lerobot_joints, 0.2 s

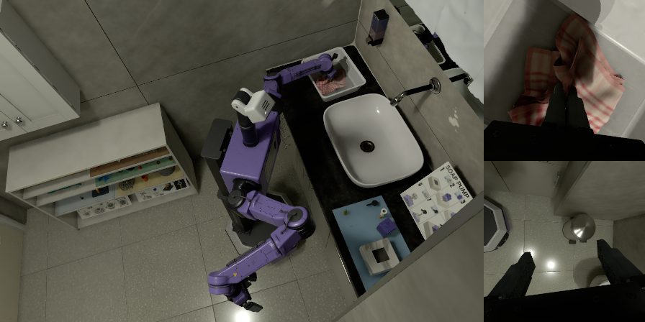R joints 117 9 -103 126 -142 125 135, 192 -570 321, 43 1 -90, 65 -70 30, 94. L joints 148 124 41 69 -103 -75 -141, 287 789 29, 19 29 -94, 83 -55 0, 7. Torso joints 798. Base. Camera 394 -696 1705, -25 43 -87, 95 27 -14
{"right_j1.pos": 116.6, "right_j2.pos": 8.7, "right_j3.pos": -102.9, "right_j4.pos": 125.5, "right_j5.pos": -142.4, "right_j6.pos": 124.9, "right_j7.pos": 135.4, "right_grip.pos": 100, "left_j1.pos": 147.5, "left_j2.pos": 124.3, "left_j3.pos": 41.1, "left_j4.pos": 69.3, "left_j5.pos": -102.9, "left_j6.pos": -75.2, "left_j7.pos": -140.6, "left_grip.pos": 8, "t1.pos": 798.1, "forward.pos": 0.0, "left.pos": 0.0, "turn_left.pos": 0.0}

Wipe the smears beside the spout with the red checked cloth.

{"right_j1.pos": 116.5, "right_j2.pos": 8.9, "right_j3.pos": -102.7, "right_j4.pos": 125.4, "right_j5.pos": -142.2, "right_j6.pos": 124.9, "right_j7.pos": 135.4, "right_grip.pos": 100, "left_j1.pos": 144.0, "left_j2.pos": 124.2, "left_j3.pos": 48.2, "left_j4.pos": 74.5, "left_j5.pos": -100.7, "left_j6.pos": -82.5, "left_j7.pos": -137.3, "left_grip.pos": 6, "t1.pos": 798.7, "forward.pos": 0.0, "left.pos": 0.0, "turn_left.pos": 0.0}
